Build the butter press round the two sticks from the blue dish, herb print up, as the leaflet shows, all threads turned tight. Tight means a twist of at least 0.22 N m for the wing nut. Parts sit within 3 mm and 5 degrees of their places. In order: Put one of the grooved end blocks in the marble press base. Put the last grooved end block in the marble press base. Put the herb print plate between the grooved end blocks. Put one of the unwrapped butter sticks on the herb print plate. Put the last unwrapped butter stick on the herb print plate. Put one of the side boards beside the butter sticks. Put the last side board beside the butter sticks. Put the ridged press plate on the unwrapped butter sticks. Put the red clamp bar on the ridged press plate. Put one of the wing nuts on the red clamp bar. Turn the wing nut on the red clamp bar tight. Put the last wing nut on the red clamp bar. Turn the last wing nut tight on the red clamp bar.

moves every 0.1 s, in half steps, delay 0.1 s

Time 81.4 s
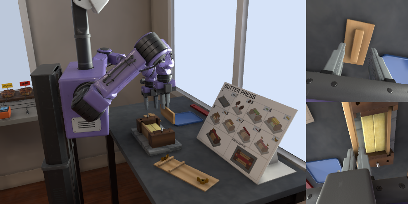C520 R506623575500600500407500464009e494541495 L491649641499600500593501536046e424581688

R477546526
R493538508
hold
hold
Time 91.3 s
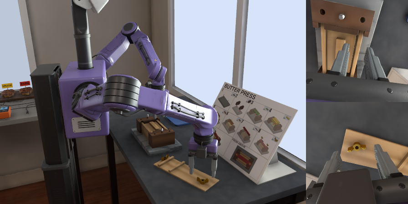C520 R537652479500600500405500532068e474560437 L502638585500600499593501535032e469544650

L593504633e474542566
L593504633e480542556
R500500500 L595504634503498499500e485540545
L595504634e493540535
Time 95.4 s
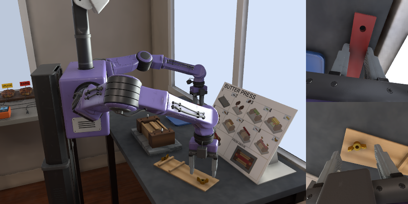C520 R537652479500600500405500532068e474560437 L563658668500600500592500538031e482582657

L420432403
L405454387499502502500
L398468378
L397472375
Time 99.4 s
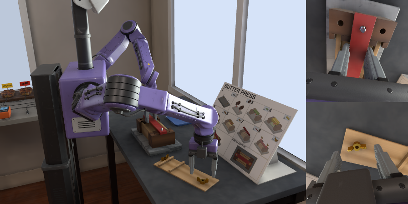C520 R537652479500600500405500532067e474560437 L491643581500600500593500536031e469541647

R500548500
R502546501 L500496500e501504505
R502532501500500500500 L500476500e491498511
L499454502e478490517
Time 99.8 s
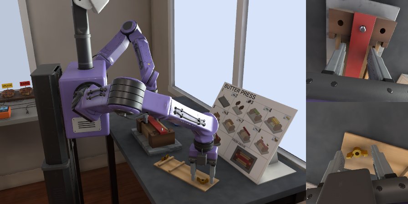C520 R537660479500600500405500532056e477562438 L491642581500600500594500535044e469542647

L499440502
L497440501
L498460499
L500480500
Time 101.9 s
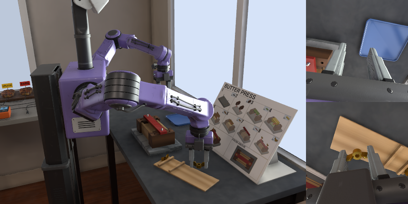C520 R534647487500600500401500515041e474557439 L510625631500600499594500535044e442556678

R436468646500414500500 L545484623
R436470646502412501500 L535486601
R433470646502412501500 L526488574
R432470648502412501500 L515492544
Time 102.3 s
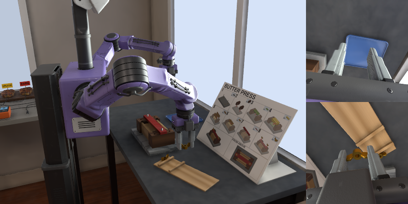C520 R523640511501600499406500466041e481550449 L518622652500600499594501535044e439560681

R432470648502412501500
R434470649502412501500
R434470649503412502500
R434470649503414502500e533482616 L500500500
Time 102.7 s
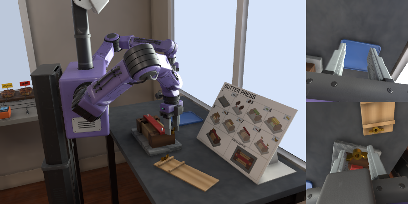C520 R512635536501600498435499424041e488544464 L520621658500600500594500535044e439560681

R434470649503412502500
R434468649502412501500
R434468649502412501500
R434468649502414501500
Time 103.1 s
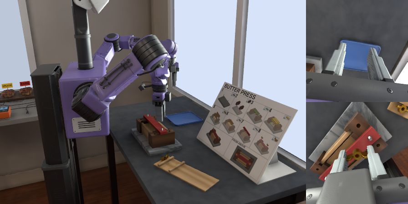C520 R501630561501600499481499402041e493541484 L520621658500600500594500535044e439560681

R436474646502416501500
R444500625502428501500e498518616
R457530598503444502500e499526595
R474552559503466502500
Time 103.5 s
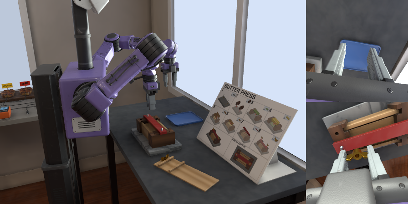C520 R490626584501600499529499404041e494543506 L520621658500600500594500535044e439560681

R490556529
R498540508
hold
R500506500
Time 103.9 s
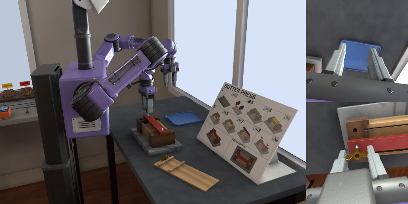C520 R487634592500600500543500410041e495547514 L520621658500600500594500535044e439560681

hold
hold
hold
R500500500
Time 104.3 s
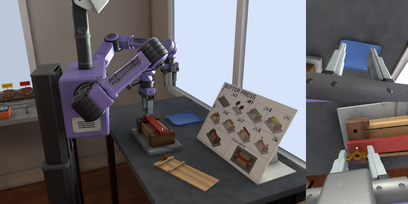C520 R487635592500600500542500409041e495548514 L520621658500600500594500535044e439560681

hold
R500502500
R500506500
R500510500
R498512499
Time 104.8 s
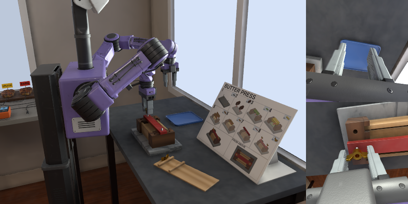C520 R487636592500600500542500409041e496548515 L520621658500600500594500535044e439560681

R498512499
R498512499
R500508500
R500506500
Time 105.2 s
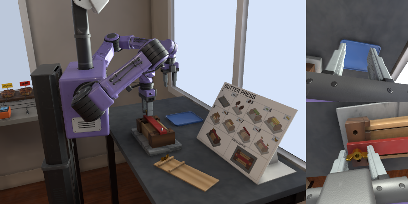C520 R487638592500600500542500409041e496549515 L520621658500600500594500535044e439560681

R502502501500520500500
R502502501500556500500
R502502501500588500500
R503502499500608500500e490488505
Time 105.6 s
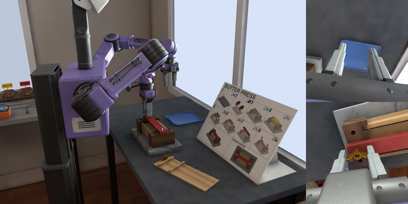C520 R487638592500600500526500403041e496549516 L519621658500600500594500535044e439560681

R503502499500614500500
R503502499500616500500
R503502499500616500500
R503502499500618500500e485484510
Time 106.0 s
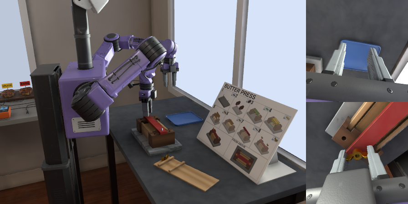C520 R487638592500600500462500408041e494547516 L519621658500600500594500535044e439560681

R501502498500618500500
R501502498500618500500
R501502498500596500500
R501502498500560500500
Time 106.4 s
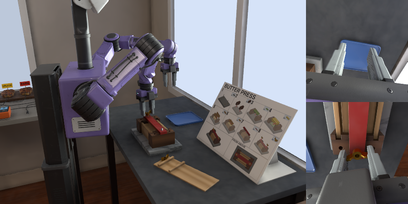C520 R487638592500600500412500452041e492545517 L519621658500600500594500535044e439560681

hold
hold
hold
hold
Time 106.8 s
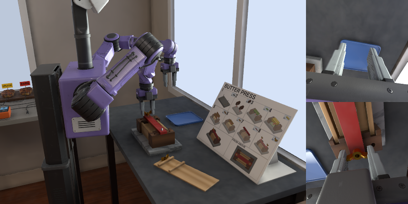C520 R487638592500600500405500469041e491544518 L519621658500600500594500535044e439560681

R501502498500500500513
hold
hold
hold
R501498498
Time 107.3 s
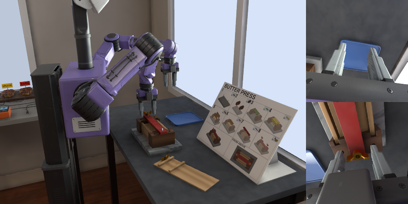C520 R487638592500600500405500470054e491544518 L520621658500600500594500535044e439560681

R504492481
R504484463
R490486450e494476459
R470490449
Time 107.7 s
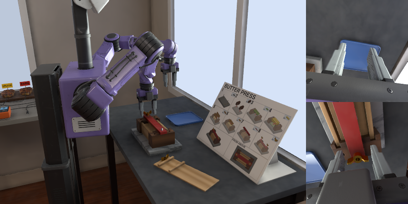C520 R488637588500600500405500469054e492543515 L520621658500600500594500535044e439560681

R456496464
R451498485
R453500509
R455502529
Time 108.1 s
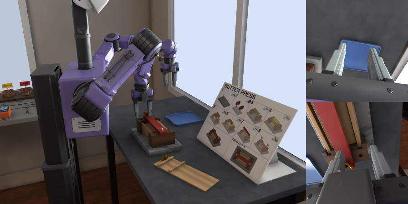C520 R481636583500600500405500469054e490539510 L520621658500600500594500535044e439560681

R464502548
R475500564
R493504566
R513502557
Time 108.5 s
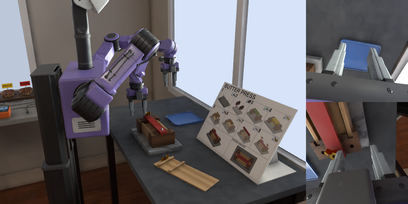C520 R475636590501600500405500470054e488540517 L520621658500600500594500535044e439560681

R533500531e501512517
R545500503e507504497
R546500474
R540500452
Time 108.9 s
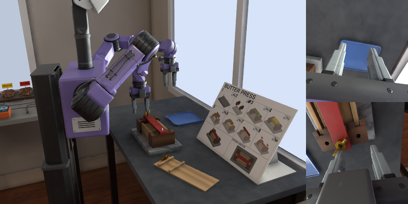C520 R480636595500600500405500469054e488543522 L519621658500600500593500535044e439560681

R523502434
R507500430
R487500443
R468500467
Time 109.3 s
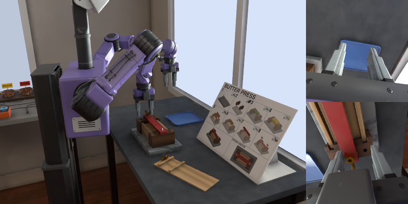C520 R484636586500600501405500469054e491541513 L520621658500600500594500535044e439560681

R456500499
R453500523
R461500546e484504551
R473500565e483512560
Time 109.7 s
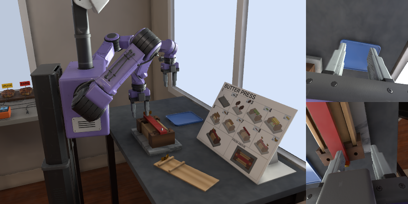C520 R477637585500600500405500470054e489539512 L520621658500600500594500535044e439560681

R495502567
R514502555
R534500530
R543500502
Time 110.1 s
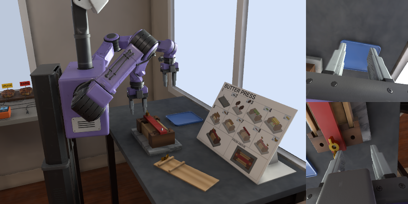C520 R476637595500600499405500470053e487542521 L519621658500600500593500535044e439560681

R545500476
R539500454
R523502434
R507500430
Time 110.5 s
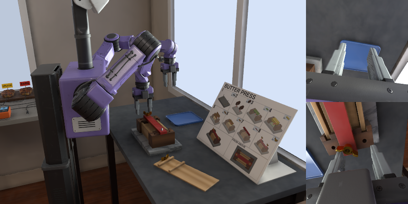C520 R483637592500600500405500469054e490542518 L519621659500600500593500536044e439560681

R487500443e497480463
R468500467
R457500498
R453500523
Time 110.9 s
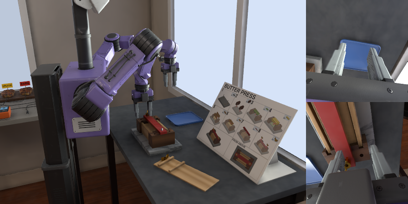C520 R481637583500600501405500469054e490540511 L520621658500600500594500535044e439560681

R462500547
R473500565
R494500569
R513502557
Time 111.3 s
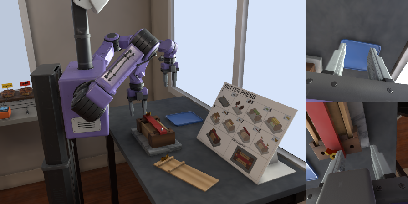C520 R475637590500600500405500470054e488540517 L520621658500600500594500535044e439560681

R533500531
R543502502
R544500473e509496473
R540500452e510488457
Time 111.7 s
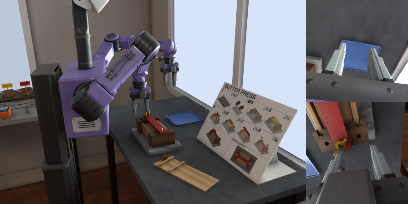C520 R480637595500600500405500469054e489543522 L519621658500600500593500535044e439560681

R523500434
R507500430
R485500444
R468500467
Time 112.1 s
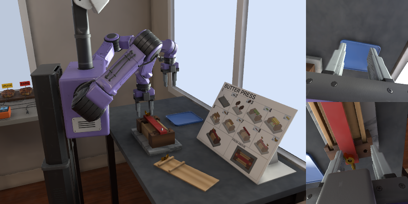C520 R484637586500600501405500469054e490541514 L520621658500600500593500535044e439560681

R457502498497500501500
R455500524
R462500547
R473500565
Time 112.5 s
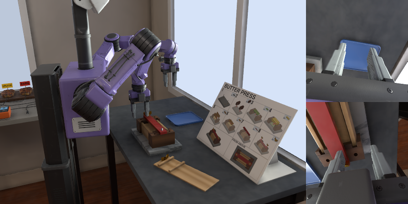C520 R477637584500600499405500470054e489539513 L520621658500600500594500535044e439560681

R494500569e489516554
R514502555
R535502528
R544502501
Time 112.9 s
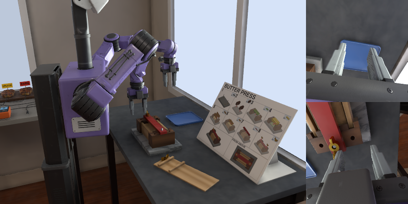C520 R476637595500600499405499469054e487542522 L519621658500600500593500535044e439560681

R537500489
R526500492
R524500503
R531500514
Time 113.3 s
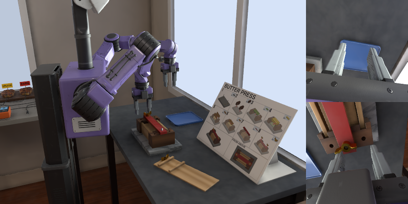C520 R482637595500600500405499469054e489543521 L520621658500600500593500535044e439560681

R531500502
R524500487
R515500474
R508500475
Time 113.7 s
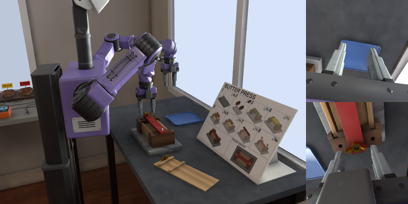C520 R486638594500600499405499469054e490544520 L520621658500600500594500535044e439560681

R503498483
hold
hold
R500500500
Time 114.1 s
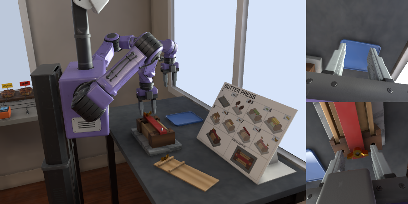C520 R487637592500600500405500469054e491544518 L520621658500600500594500535044e439560681

hold
hold
hold
R498508499500494500500
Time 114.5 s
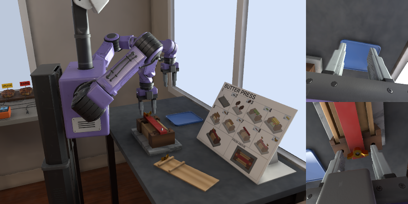C520 R487637592500600500405500469054e491544518 L520621658500600500594500535044e439560681

R497514501500490500500
R497514501
hold
R500502500
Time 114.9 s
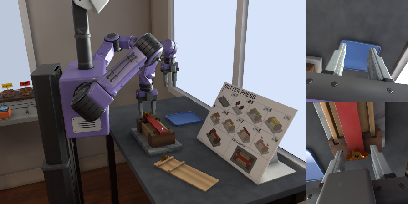C520 R487639592500600500406500465054e491544518 L520621658500600500594500535044e439560681

hold
R500500500500500500460
R500500500500500500460
R500500500500500500460
R500500500500500500490
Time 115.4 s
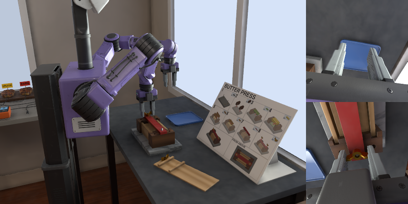C520 R487639592500600500406500465041e491545518 L520621658500600500594500535044e439560681

R500500500500522500490e492492502
R500500500500562500490
R500500500500600500500
R500500500500620500500e478480510
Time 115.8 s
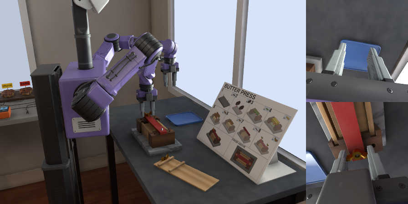C520 R487639592500600500403500477041e490544519 L520621658500600500594500535044e439560681

R500500500500626500500
R498500499500628500500
R498500499500618500500
R498500499500600500500e475482511
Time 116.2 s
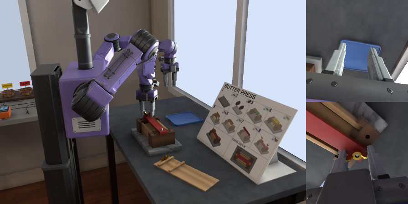C520 R487639592500600500412500547041e487541520 L520621658500600500594500535044e439560681

R498500499500582500500
R498500499500572500500
R498500499500568500500
R498500499500568500500
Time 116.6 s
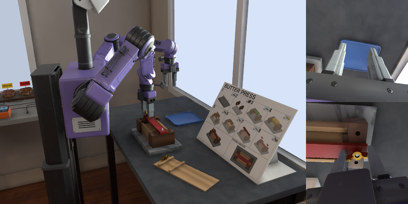C520 R487639592500600500448500585041e483538522 L520621658500600500594500535044e439560681

R498500499500556500500
R498500499500536500500
hold
hold
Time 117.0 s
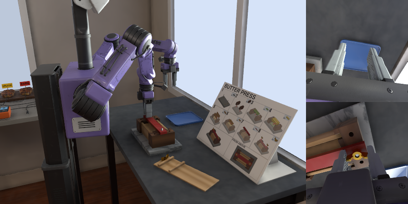C520 R487639592500600500478500598041e481537523 L520621658500600500594500535044e439560681

hold
hold
R498500499500502500513
hold
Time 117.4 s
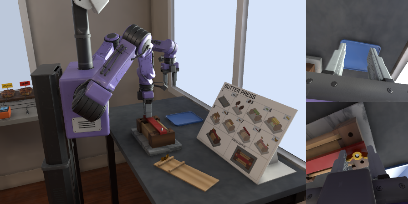C520 R487639592500600500480500598042e481537523 L520621658500600500594500535044e439560681

hold
hold
R502486501
R502464501e488484488
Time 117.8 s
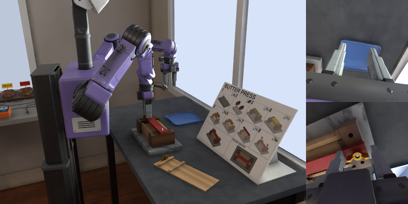C520 R487639592500600500481500598054e481537523 L520621658500600500594500535044e439560681

R504438489500490500500e486472468
R508422467500472500500
R512434444500452500500
R518466424500436500500
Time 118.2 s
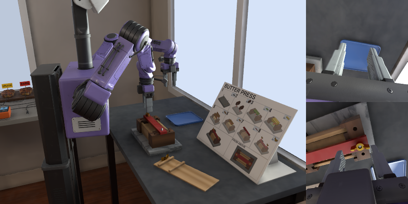C520 R488629589500600500472500596054e479533518 L519621658500600500594500535044e439560681

R522496413500426500514
R522514408498420499500
R522518408498418499500e522506417
R522520408498418499500e516508419
